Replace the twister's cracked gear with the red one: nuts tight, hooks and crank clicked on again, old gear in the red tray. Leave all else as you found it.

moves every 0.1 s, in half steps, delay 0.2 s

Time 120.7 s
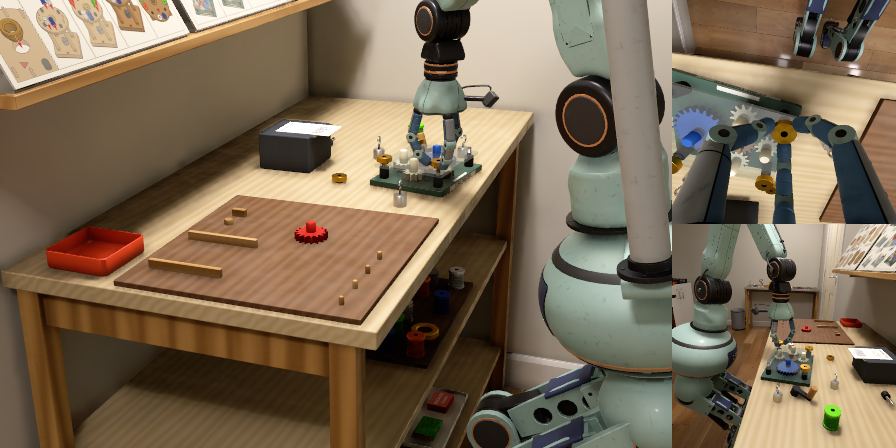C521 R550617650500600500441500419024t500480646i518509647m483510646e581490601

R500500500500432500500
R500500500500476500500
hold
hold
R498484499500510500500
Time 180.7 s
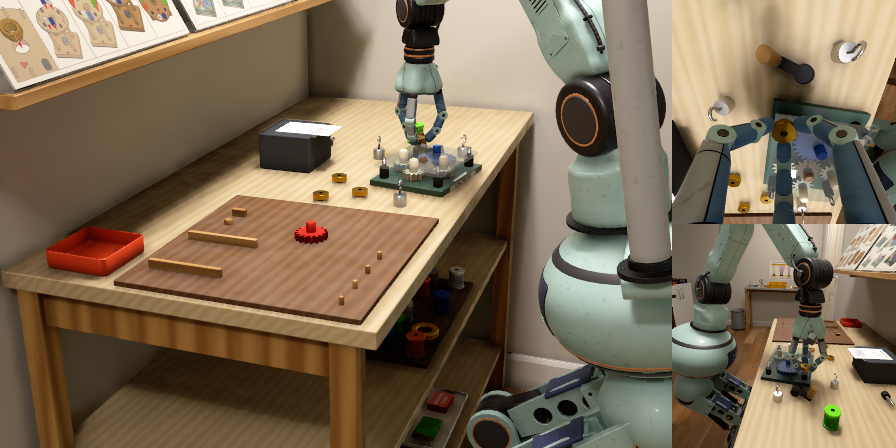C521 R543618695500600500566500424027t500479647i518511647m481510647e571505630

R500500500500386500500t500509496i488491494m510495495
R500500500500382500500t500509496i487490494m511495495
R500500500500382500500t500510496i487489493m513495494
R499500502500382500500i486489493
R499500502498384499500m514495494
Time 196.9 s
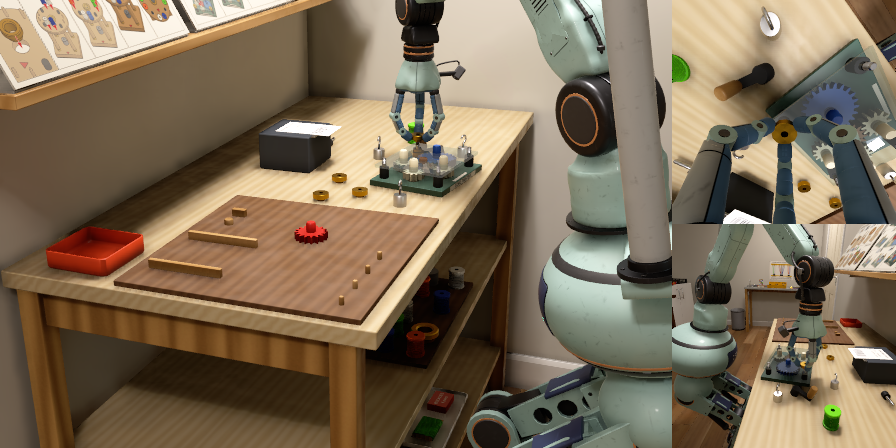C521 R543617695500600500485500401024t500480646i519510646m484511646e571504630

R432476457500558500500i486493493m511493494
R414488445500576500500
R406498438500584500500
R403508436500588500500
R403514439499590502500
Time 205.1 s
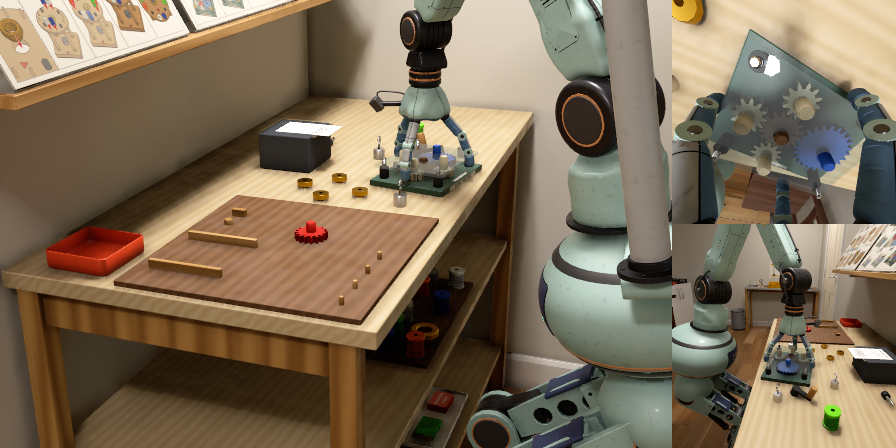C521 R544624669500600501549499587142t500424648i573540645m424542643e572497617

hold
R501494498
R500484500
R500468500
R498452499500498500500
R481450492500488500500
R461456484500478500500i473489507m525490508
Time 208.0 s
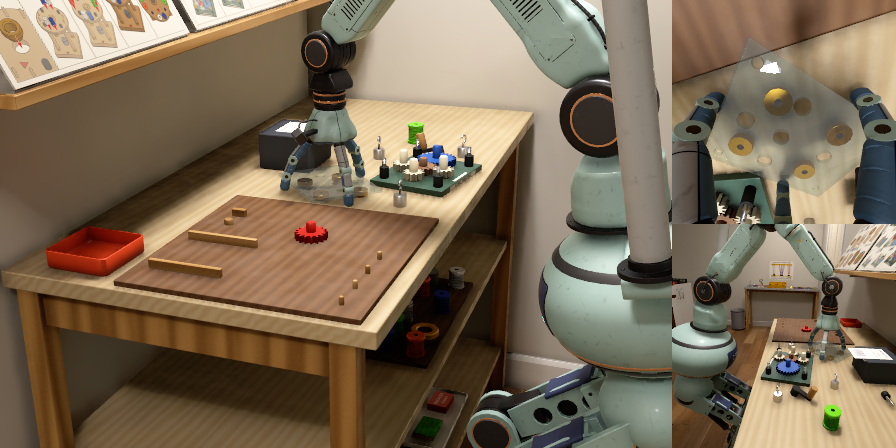C521 R501629651500600500458500591142t500421647i576542644m421544641e553508615

R502464501i505505495m496504496
R500478500m504499502
Ri499500501m505498504
hold
hold
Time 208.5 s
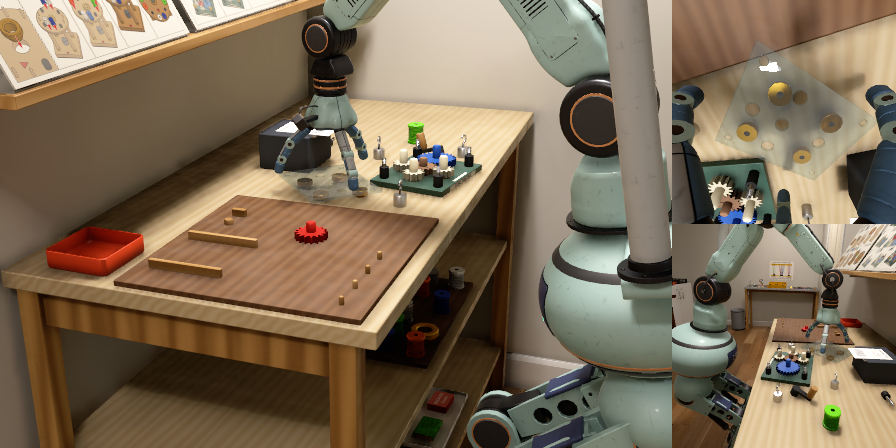C521 R501623651500600500458500591142t500404638i584548637m413550635e556505613

R500494500t500512508i490494507m510494507
R502488501i489494508m512493509
R507484504t500512507i489494507m512493507
R512484507t500509503i490494504m511493504
R519482508498498499500t500507501i490494502m511493501
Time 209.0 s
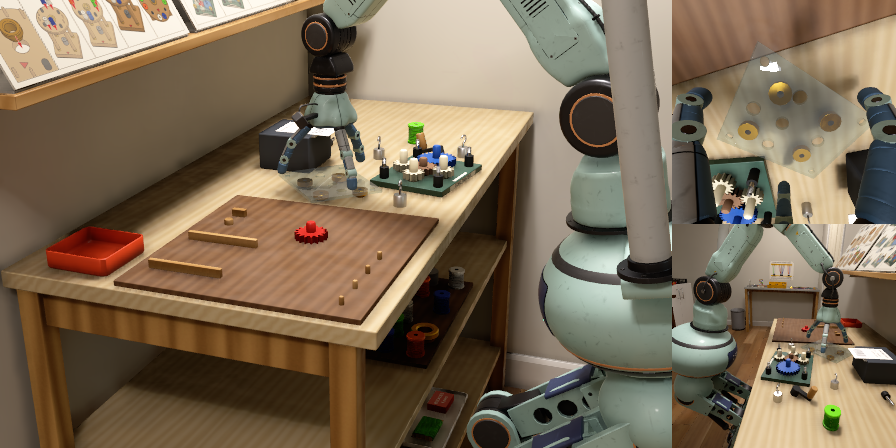C521 R501622651500600500458500591142t500413644i577544643m423545643e556504613

R524482511t500505500i488493500m511494500
R531482514500498500500t500504500i490494500m510494500
R537482515t500506500i490494500m511494500
R539484516500498500500t500510500i489494500m511494500
R541488517501496498500t500510500i490494500m511494500
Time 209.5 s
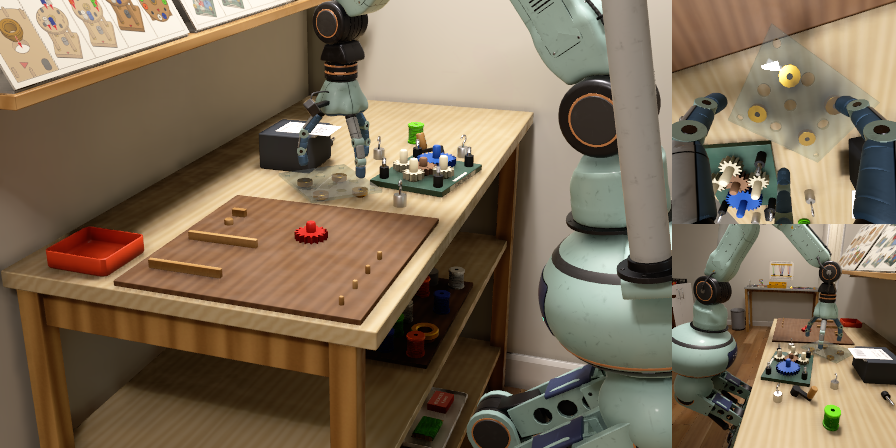C521 R507617653500600500456500590127t500424647i560535647m440534646e561501612

R542486518501496498500t500509500i490494500m511494500
R543488517t500508500i490494500m511494500
R542490518500498500500t500509500i490494500m511494500
R542492518500496500500t500510500i490494500m510494500
R542492518t500510500i490494500m510494500
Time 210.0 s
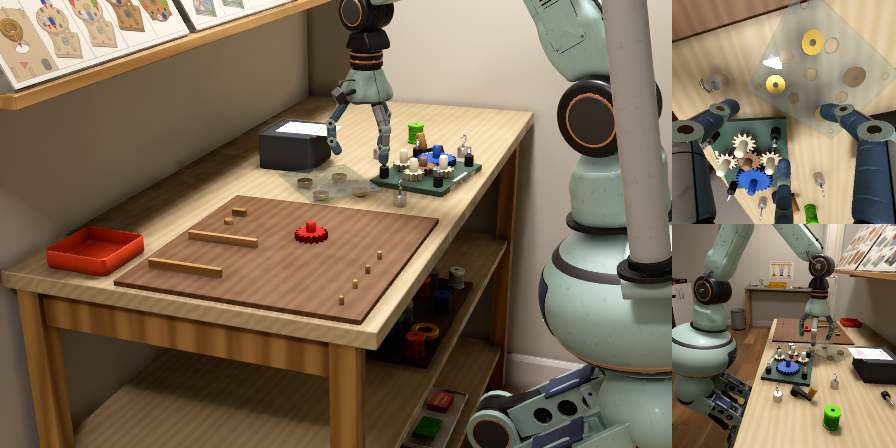C521 R518613658500600500454500589093t500438647i545526647m457525647e568497610

R542494518501498498500t500510500i490494500m510494500
R542496518501496498500t500510500i490494500m510494500
R544496519t500512500i489494500m510494500
R542496518500498500500t500512500i489494500m510494500
R541498517498498499500t500513500i494497500m505497500
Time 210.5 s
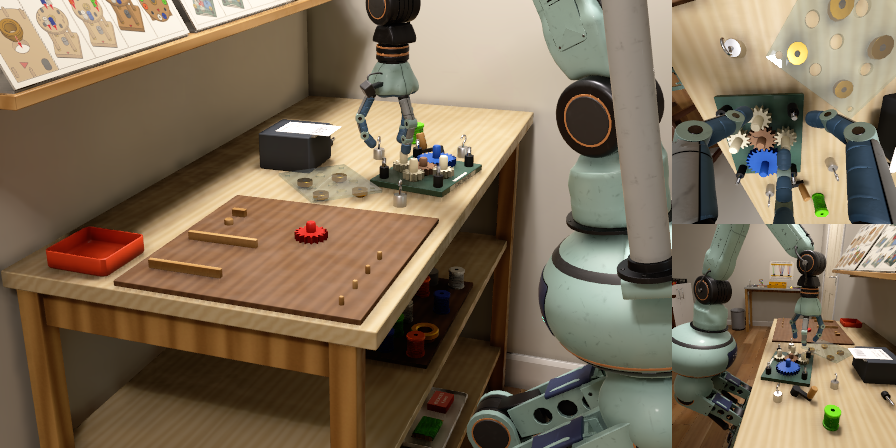C521 R530611663500600500451500587060t500454647i530517647m472516647e573495610

R537502515498498499500t500513500i495497500m504498500
R531504514501498498500t500513500i497498500m502499500
R526504512501498498500t500503499i495497499m505497499
R521506507t500507497i489493495m511494495
R513508505t500504498i496498498m504498498
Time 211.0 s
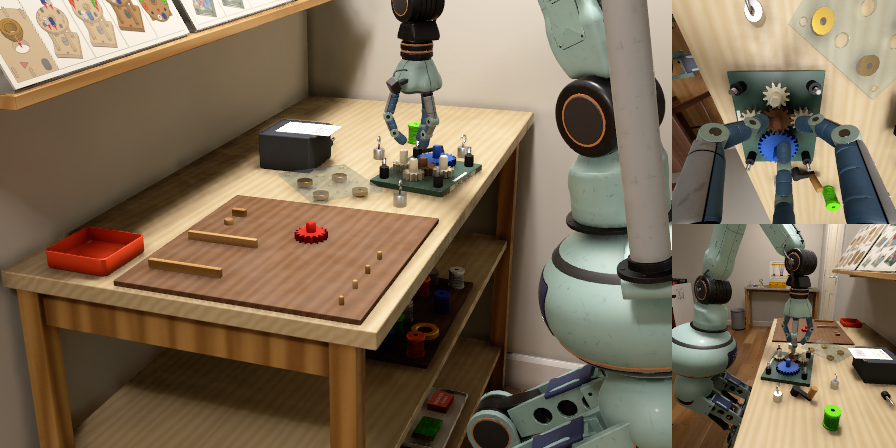C521 R541611668500600500449500586031t500474647i520511647m481511647e576494610

R507506504t500511497i491495496m509495496
R504504502t500514495i487493493m513493493
Rt500498502i506504503m493504503
Rm489506505
hold
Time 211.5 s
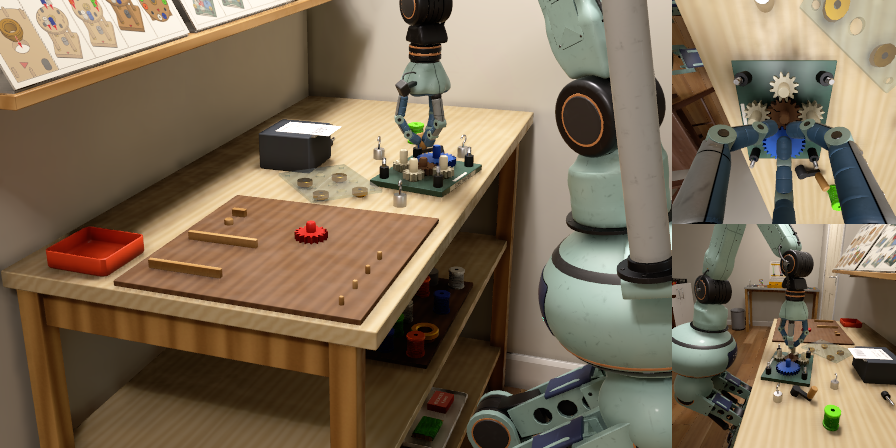C521 R544612669500600500449500586005t500486643i508504642m493504642e576494611

R498502499
R498510499
R500520500i501500500
R500528500
R500530500
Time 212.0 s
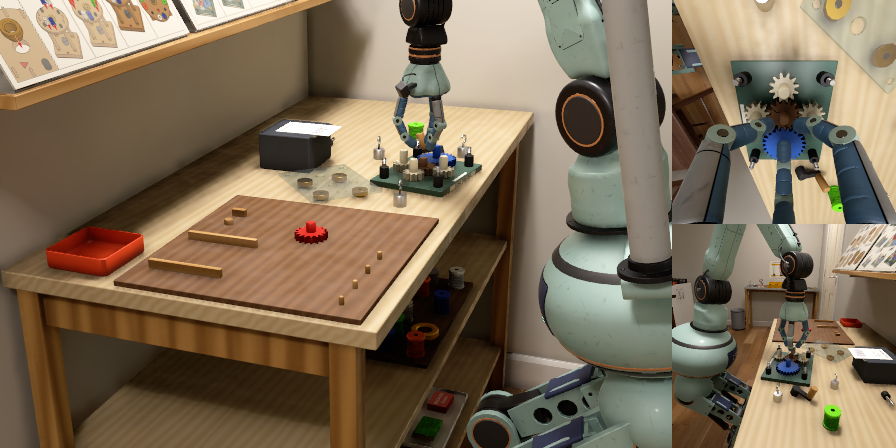C521 R544613669500600500449500586025t500479646i518511647m482510647e576494612

R500528500
R500524500
R500514500
R500504500
hold
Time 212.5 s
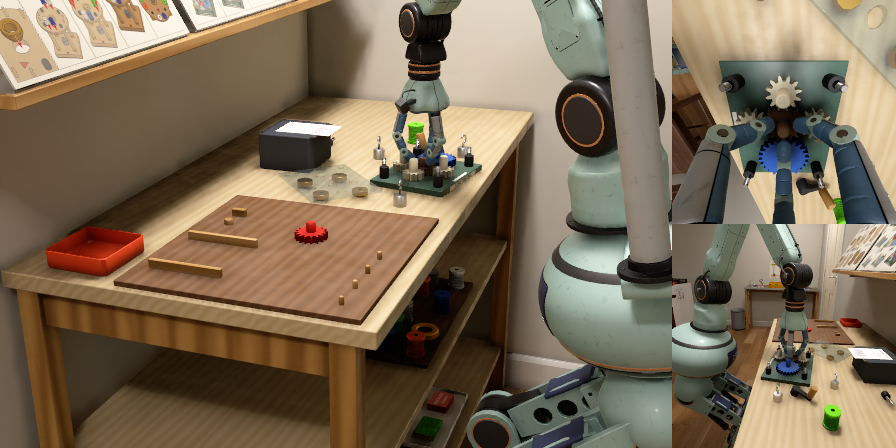C521 R544621669501600500449500586026t500479646i518510647m482510647e573496616

hold
Rt500505500i496498500m504498500
hold
Rt500505500i496498500m505497500
Rt500505500i496497500m505497500
Rt500505500i496497500m505497500
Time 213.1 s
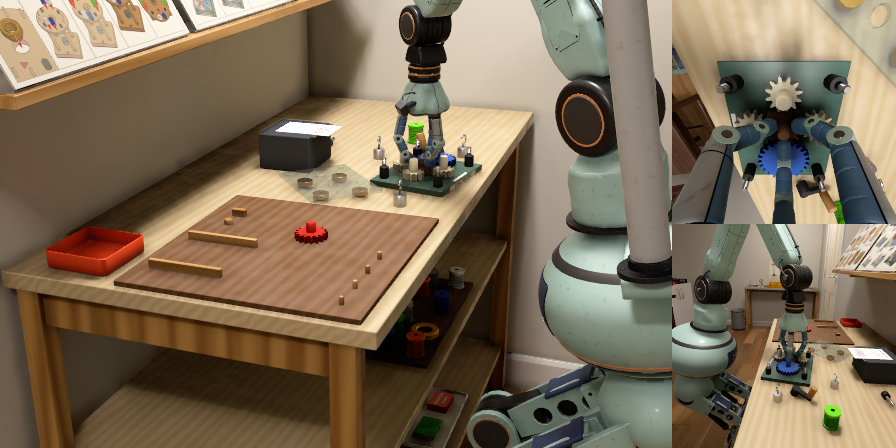C521 R544621669500600500449500586019t500483646i515509647m485509647e573497616

Rt500501500i496497500m501500500
Rt500502499i498499499m503498498
Rt500505497i494497496m507496496
Rt500507497i492496495m510494495
hold
R500496500
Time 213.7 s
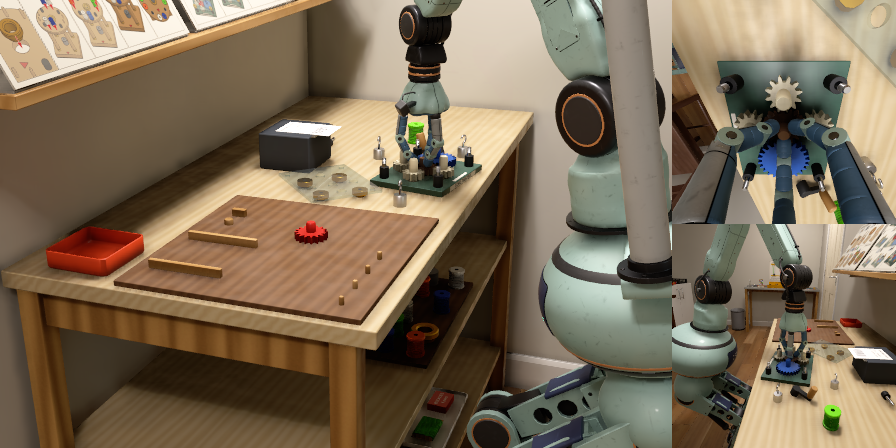C521 R544621669500600500449500586012t500486647i512507647m488507647e573497616

R500488500
R500476500m508495495
R500462500
R492456493
R476458480501500503500
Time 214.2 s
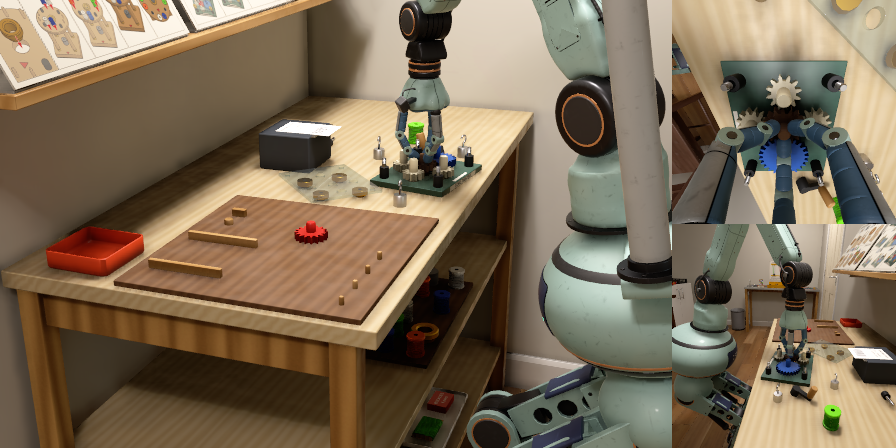C521 R544619669500600500449500586011t500486647i512507646m488507647e574496614

R453464461502502505500
R428472440504506509500
R412480427504508514500
R408486423503508515500
R408492423503508515500t500508496i491495495m509494495
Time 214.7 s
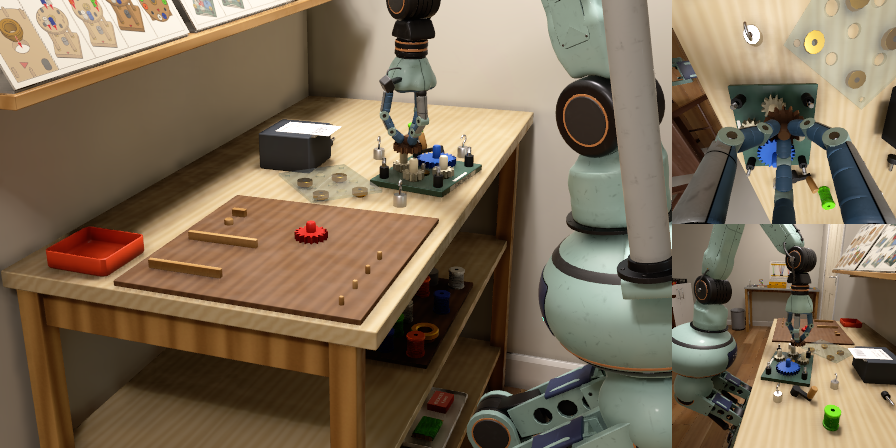C521 R534608661496600502451496587011t500486647i512507646m488507646e577492605

R406496422502508517500t500509496i490494495m510493495
R404496421504508518500i490494494m511493494
R406498422504510518500
R405500419502510517500
R406502422502508517500
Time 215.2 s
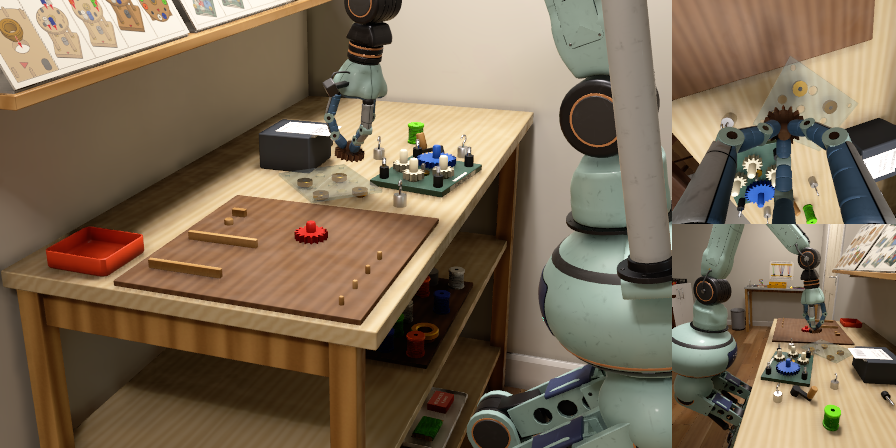C521 R507606640483598508459486590011t500487646i512507646m488507646e576491599

R404502421501508519500
R404504421501508519500
R404506421501506519500
R404506421501506519500
R406506422500508516500
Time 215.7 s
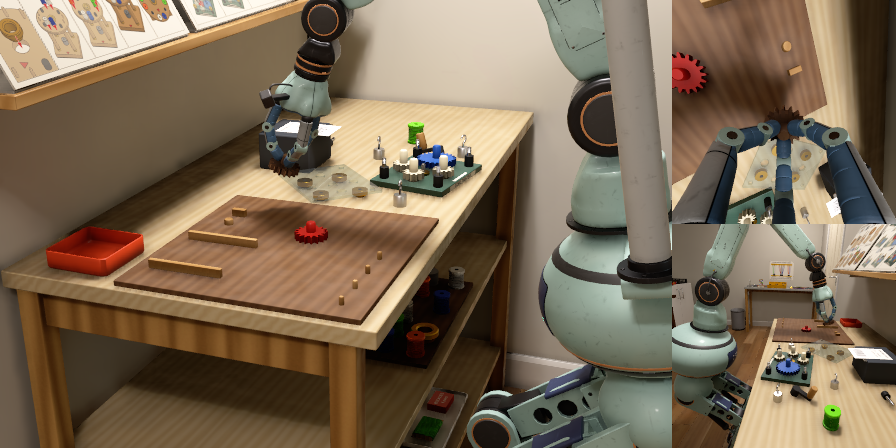C521 R481606619469594513470478593011t500487647i512506646m488507646e567494596

R406508422500508516500
R403510423501508519500
R401510422501508519500
R403510423501506519500
R405512424501506519500
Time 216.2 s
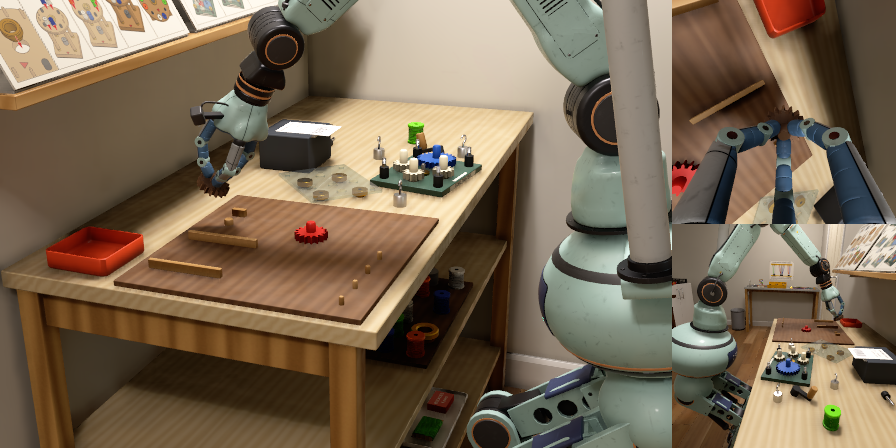C521 R454607598456588517481472594011t500487647i512506646m488507646e552502590

R404514425499506518500
R405514428500506516500
R417514439500504513500
R437516457500502509500
R461512479
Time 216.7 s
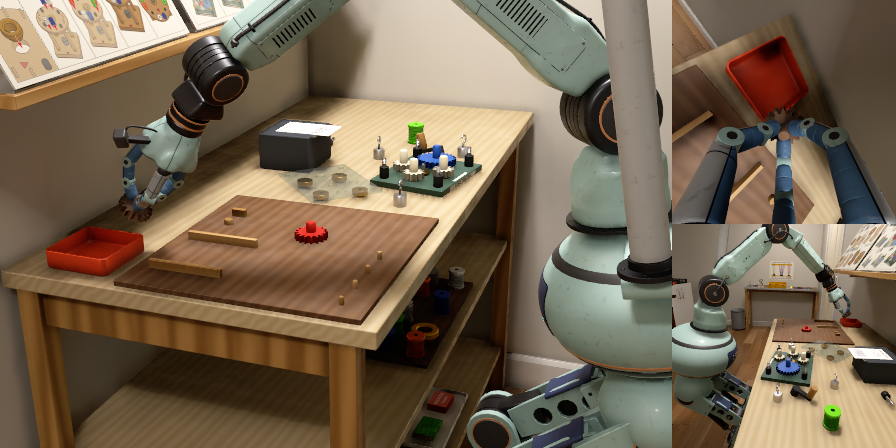C521 R427610578445581521492469595011t500487647i512506646m488507646e536517580

R484506491
Rt500508496i492496496m509494495
Rt500507497i494497497m508495496
R499500502
R498506504499500497500
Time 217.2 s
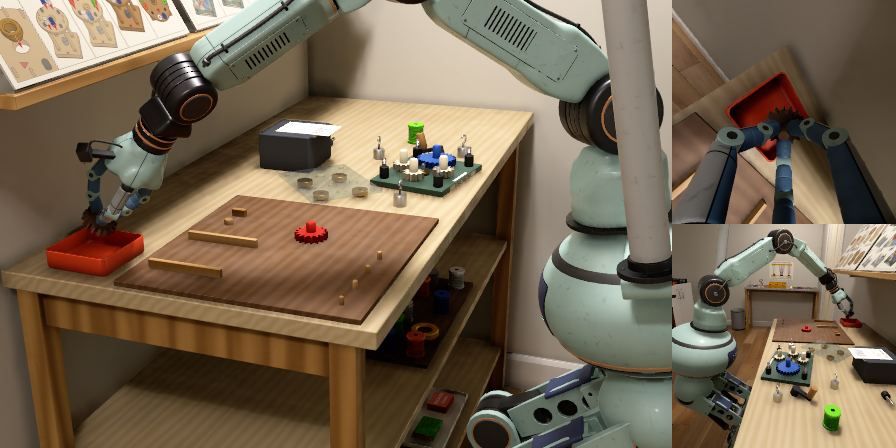C521 R418612571443579522494469595011t500487647i512506646m488507646e530525576

R498518504498500492500i493496497
R495526504496500491500
R491528504497500494500
R488526505
R488524505
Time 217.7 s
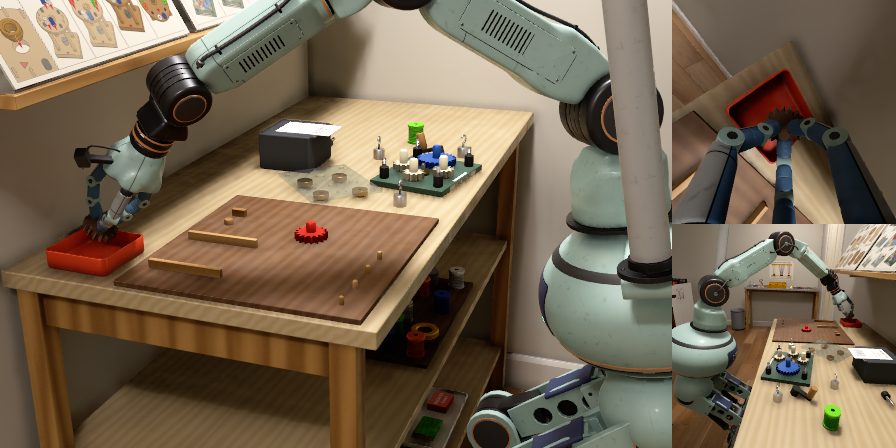C521 R418615572446582520492471595011t500487647i512507646m488507647e528528576

R490522506
R491520504
R492514502
hold
hold
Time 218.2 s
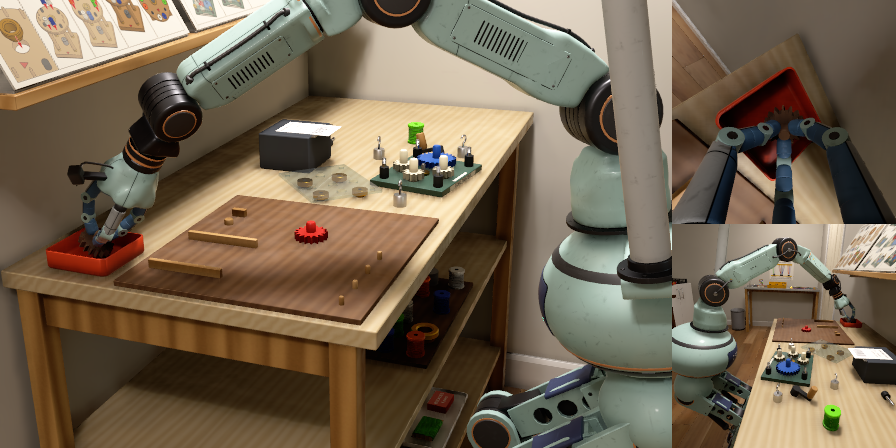C521 R415622573447583520492472596011t500487647i512507647m488507647e525533576

hold
R500502500501500498500t500503498i496498498m504497498
R500502500501498498500t500501500i499500500m501500500
Rt500498500i502501500m498501500
R503498499t500496500i503502500m496502500
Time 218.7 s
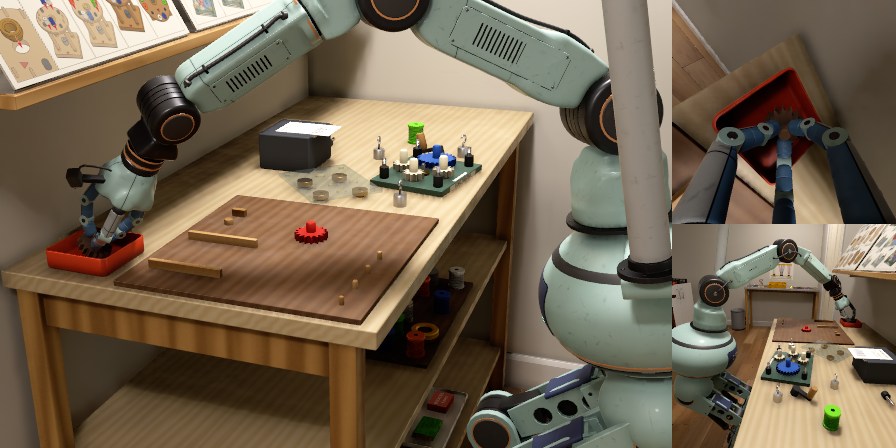C521 R414623574447583520492472596012t500487646i512507647m488507647e524534576

R512482495t500490499i507504499m492504499
R523466492t500491500
R533458493t500495500
R545458497498500495500i502501500
R570464508494502486500
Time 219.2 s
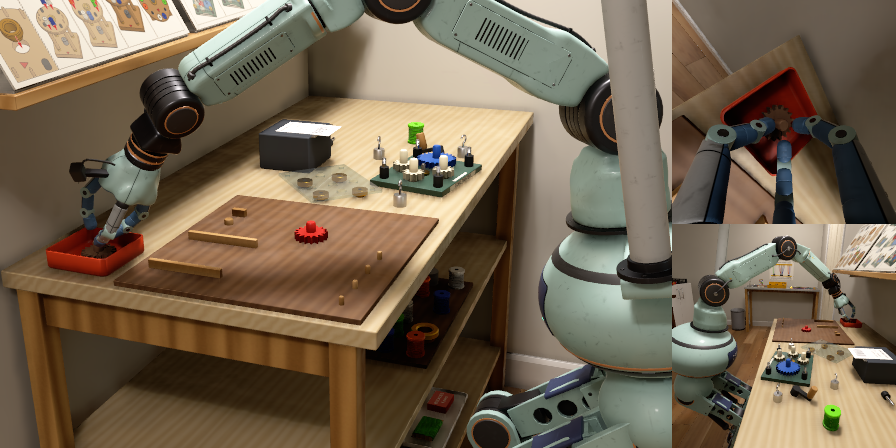C521 R417619572447583520491472595027t500478646i518511646m482511646e527530576

R594476519492502477500
R610484528489502474500
R618490534488504471500
R619494537489504469500
R619498537488504468500
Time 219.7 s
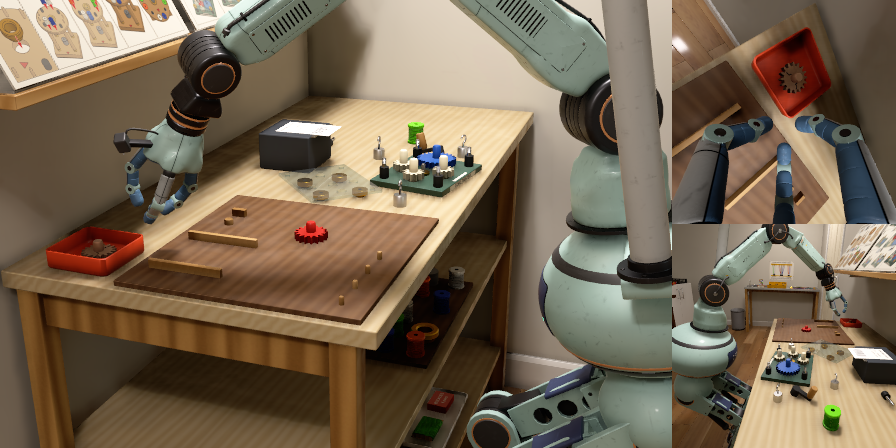C521 R438611575459590515489479597031t500477646i520512646m480512646e539514581

R617500536488502468500
R616502538489502469500
R614502537489504469500
R610504537491504470500
R587504529494502478500
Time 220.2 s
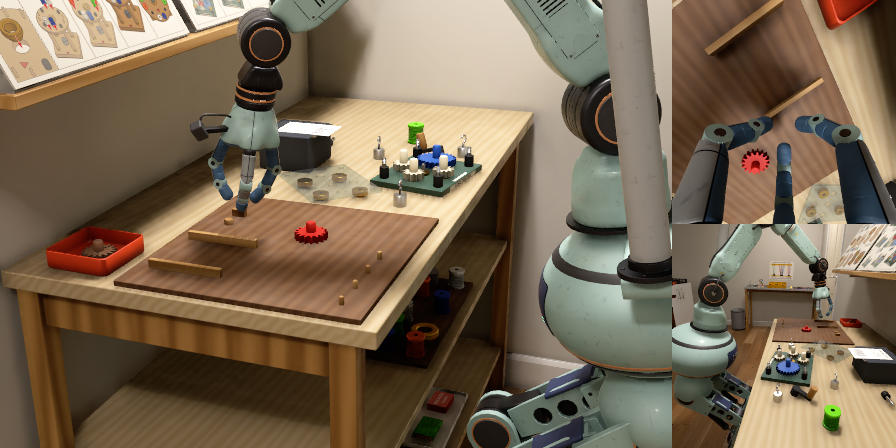C521 R471611584484599506487492599031t500477646i520512646m479512646e553501588

R562504520496502486500
R531502510
hold
R500500500
hold
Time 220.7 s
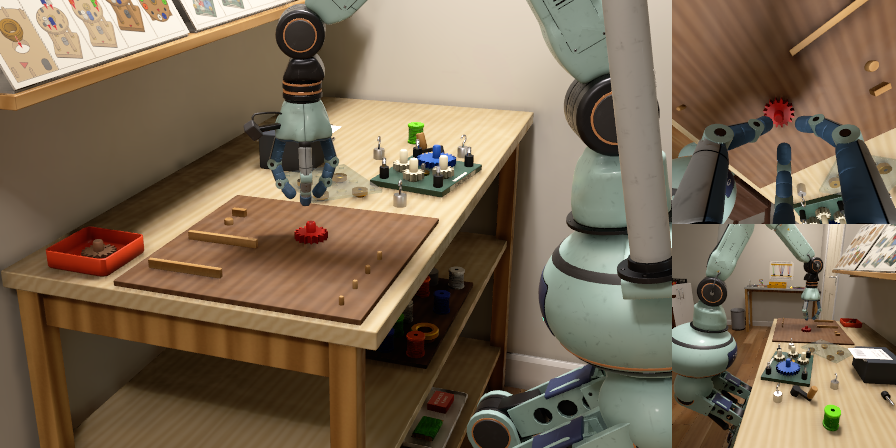C521 R492612591499600500489500599031t500477646i520512646m479512646e562496591

R502502501
R505516498500498500500
R510532494500496500500
R507540495
R506544497500498500500
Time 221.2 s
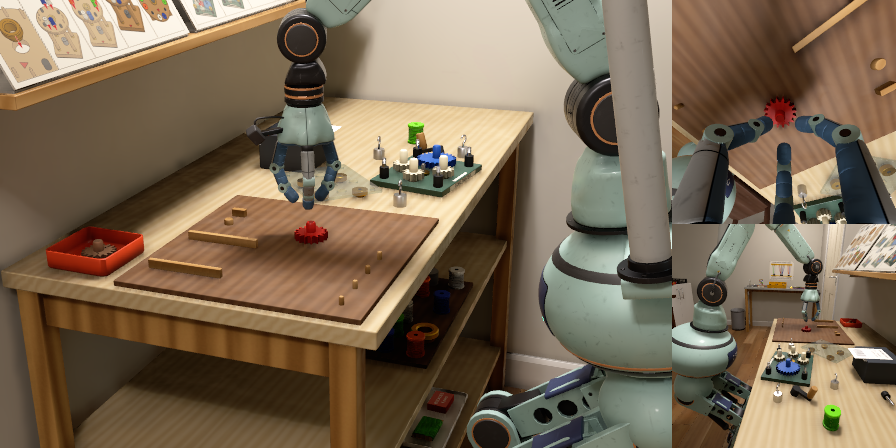C521 R493614590500600500488500599031t500477646i520512646m479512646e561497591

R503538499
R503528499
R500514500
hold
hold
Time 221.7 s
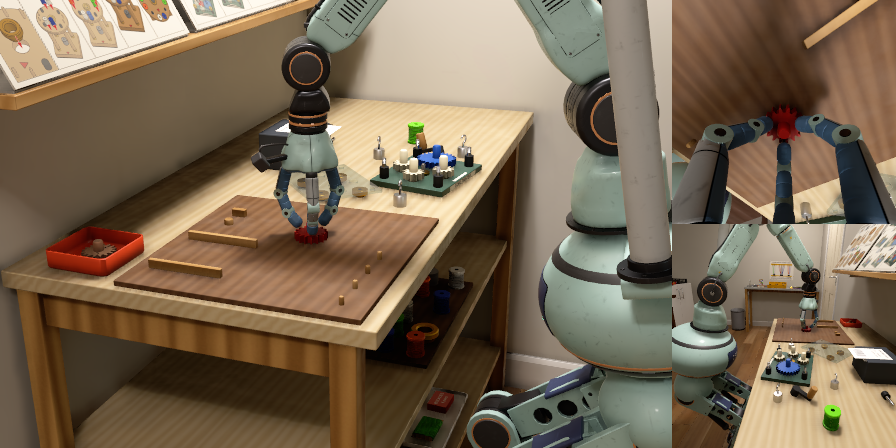C521 R494624590500600500486500599031t500477646i520512646m479512646e556500591

hold
Rt500505500i496498500m503498500
hold
Rt500505500i496498500m503498500
Rt500505500i496498500m503498500
Rt500504500i496498500m503498500
Rt500505500i496498500m503498500
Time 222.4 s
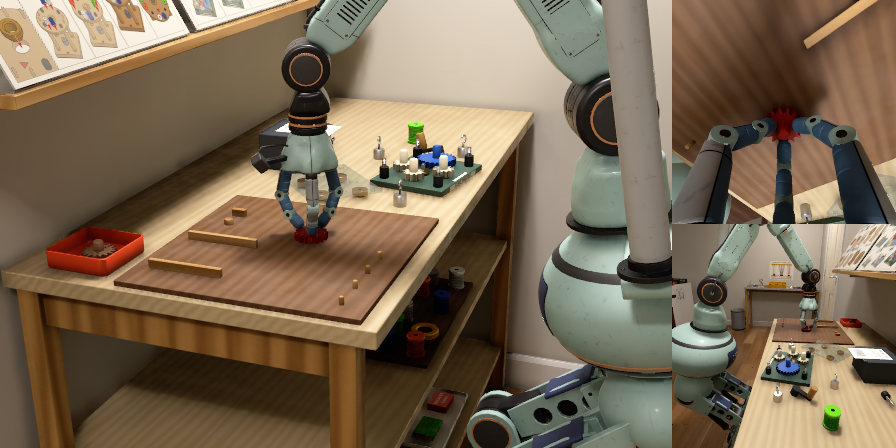C521 R494624590500600500486500599023t500482646i517510646m482510646e556500591

Rt500505500i496497500m504498500
Rt500505500i496497500
Rt500499500i500499500m504498500
Rt500503498i496497497m503498498
Rt500506496i492495495m507496496
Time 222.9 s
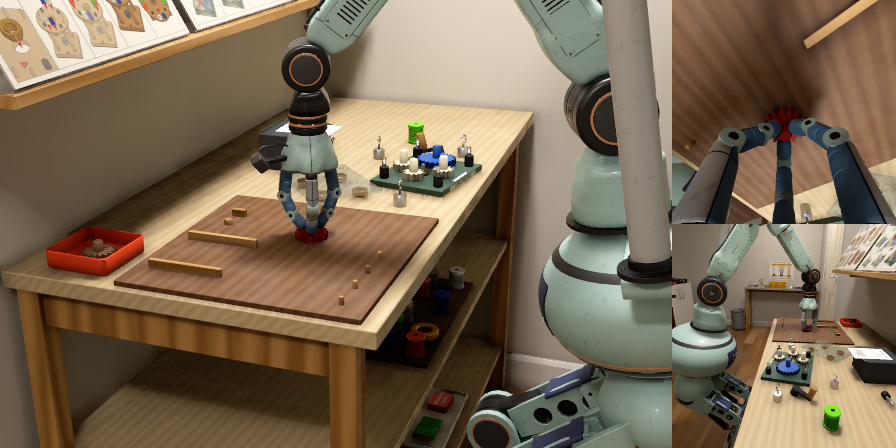C521 R494624590500600500486500599013t500488647i513508647m486508647e556500591

Rt500509496i490495494m508495495
R502492501t500506497i492496496m506497496
R502476501m506497497
R511464517500508500500
R525462543500522500500
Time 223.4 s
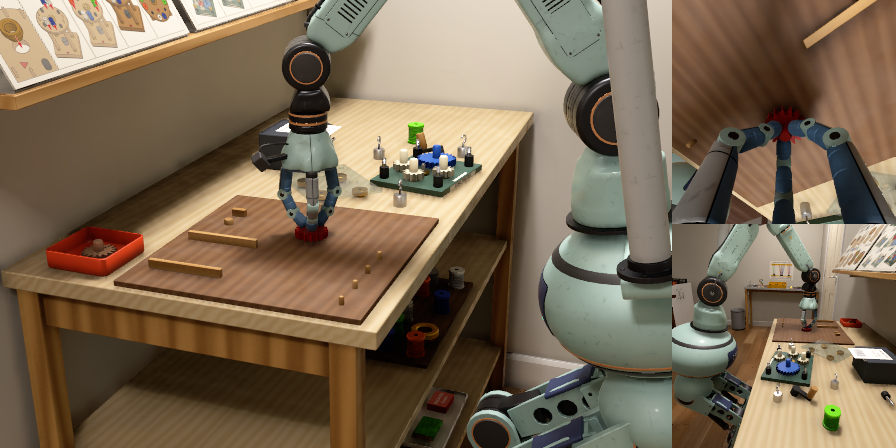C521 R494622590500600500486500599011t500488646i512507646m486508646e556500591

R542466570500540500500
R555470589500556500500
R560476599500564500500i493495496m508496496
R564480605501568498500t500507497i492494496m509495496
R563484602501566498500i491493495m510495495
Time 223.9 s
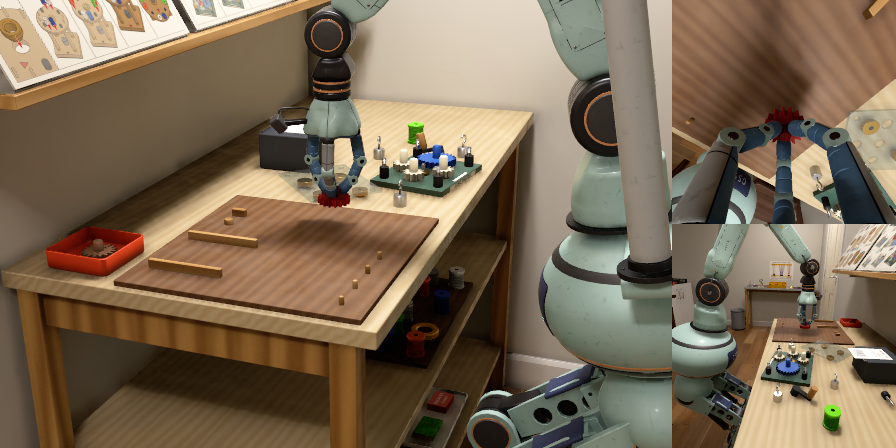C521 R505613607499600500521500598011t500488646i512507646m486508646e567494594

R563486602501568498500t500508497i490493495
R564488605501568498500t500508496
R566490606503568499500
R566494606503568499500
R565496603502568496500
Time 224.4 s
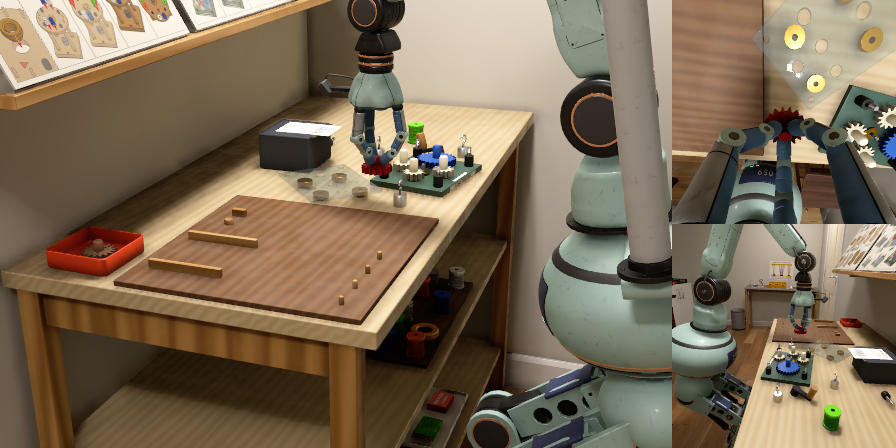C521 R523609635499600499576501565011t500489646i512507646m487508646e577490598

R562498604502566496500
R560500600503562499500
R552506585503548499500
R537510561501528498500
R521512536
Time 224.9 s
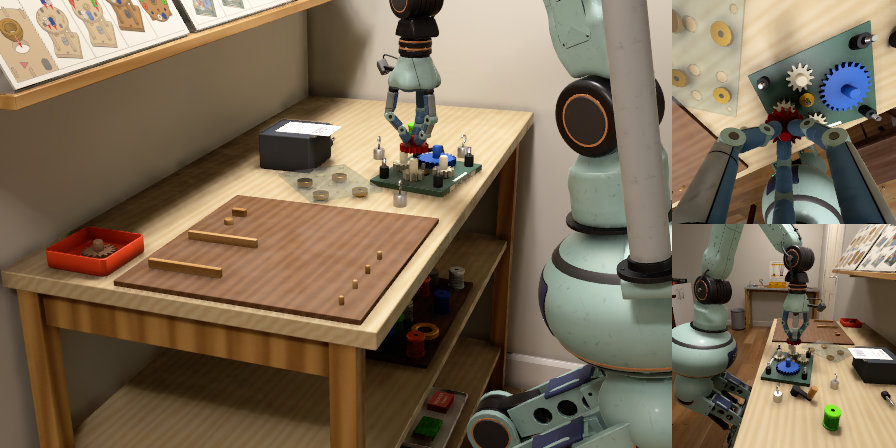C521 R540608662499600499599501510011t500489646i512507646m487508646e578491605

R508506515503502499500t500506497i491495495m508495496
Rt500505498i492496496m506496497
R501500498501500498500
Ri493496496
Rm507497497
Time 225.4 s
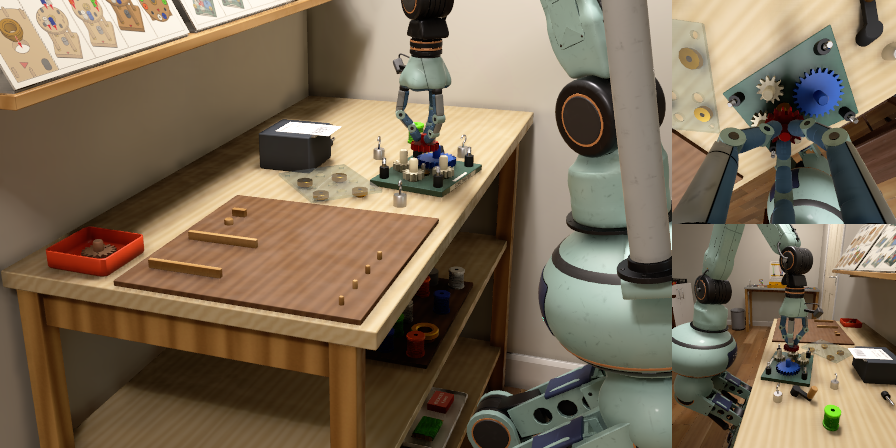C521 R544610669500600500600500502011t500488646i512507646m486507646e577493610

R497506501500496500500
R497520501500488500500
R497528501500488500500
R500528500500494500500
R500526500
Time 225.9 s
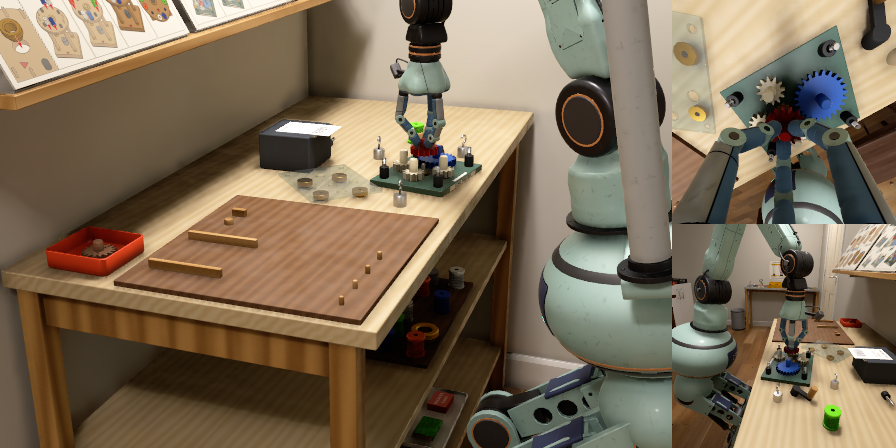C521 R544613669500600500600500507011t500488646i512507646m486507646e576494611

R500526500
R500524500
R500524500
R501518498
hold
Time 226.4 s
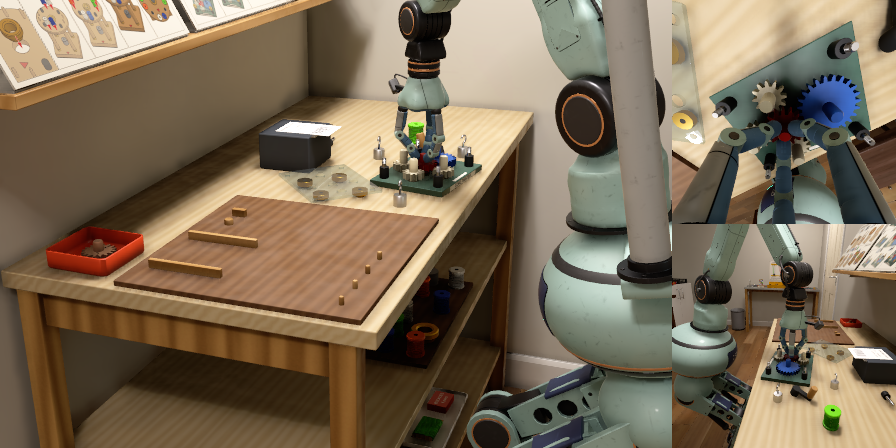C521 R544620669500600500600500509011t500488646i512507646m486507646e573496615

R500502500
Rt500507497i492494496m509496496
Rt500508496i491493495m510496495
Rt500504498i495497498m505498498
Rt500499500i500501500m499500500
R500502500500498500500t500497500i502501500m498501500
Rt500496500i504502500m496502500
R500496500t500492500i505503500m495503500
R500484500i504502500
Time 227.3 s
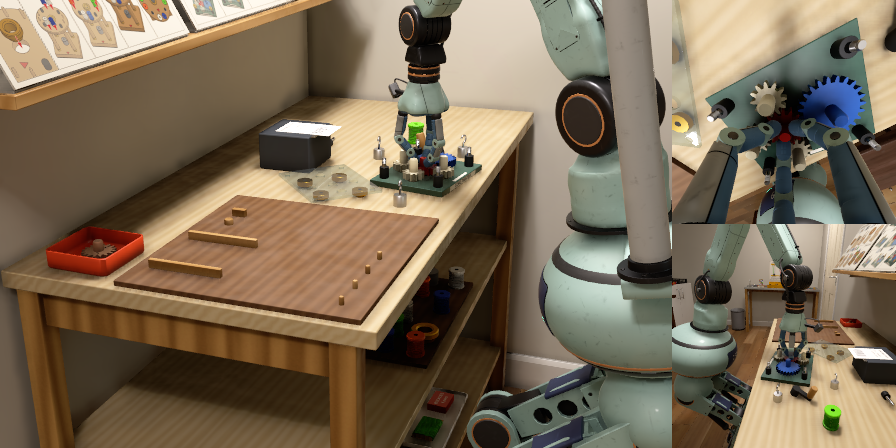C521 R544622669500600500600500509014t500487646i513508646m485508646e573497616

R500472500m499501500
R500464500t500499500
R500468500
hold
hold
